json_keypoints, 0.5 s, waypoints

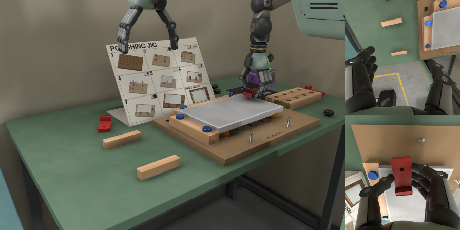R 445 -146 93, 1 0 -100, -99 -17 -1, 34, tips 0 -26 144, 23 26 146, 0 26 146, -23 26 147. L 373 337 305, 0 0 -100, -18 -98 0, 119, tips 0 69 145, 23 -68 147, 0 -68 147, -23 -68 147. Base. Camera -304 694 405, 79 -50 -36, -53 -85 0
{"right": {"points": [443.7, -146.2, 213.0, 472.1, -141.3, 93.4, 418.6, -150.6, 92.7], "thumb": [0.0, -26.2, 144.2], "index": [23.0, 25.9, 146.4], "middle": [0.0, 25.8, 146.5], "ring": [-23.0, 25.7, 146.5]}, "left": {"points": [373.4, 337.0, 425.0, 360.2, 268.4, 305.2, 385.9, 405.2, 304.8], "thumb": [0.0, 69.2, 145.2], "index": [23.0, -67.7, 146.9], "middle": [0.0, -67.7, 146.9], "ring": [-23.0, -67.7, 147.0]}, "base": [0.0, 0.0, 0.000]}

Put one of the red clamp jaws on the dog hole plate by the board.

{"right": {"points": [447.6, -144.2, 211.6, 468.4, -141.7, 91.8, 429.1, -147.9, 91.4], "thumb": [0.0, -4.1, 136.2], "index": [23.0, 13.3, 143.3], "middle": [0.0, 13.2, 143.4], "ring": [-23.0, 13.1, 143.4]}, "left": {"points": [377.8, 338.5, 423.0, 364.2, 269.7, 303.2, 390.0, 406.8, 302.8], "thumb": [0.0, 68.8, 145.4], "index": [23.0, -67.6, 146.9], "middle": [0.0, -67.6, 147.0], "ring": [-23.0, -67.6, 147.0]}, "base": [-29.0, 12.4, -0.092]}
